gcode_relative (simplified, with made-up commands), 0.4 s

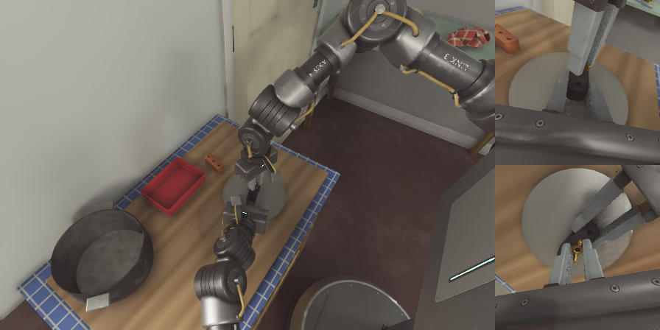R 546 -41 73, 0 -1 -100, 28 96 -1, 16. L 538 -17 48, 30 -89 -33, -95 -32 0, 26. Base. Camera 339 349 706, 32 -54 -78, -85 -53 2

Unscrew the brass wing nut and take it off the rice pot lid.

T1 G91 G1 X-0.2 Y-0.6 Z0.6 A0.1 B-0.2 C-19.3 S48.2
T2 G91 G1 X0.0 Y0.0 Z0.0 A0.0 B0.0 C0.0 S0.0
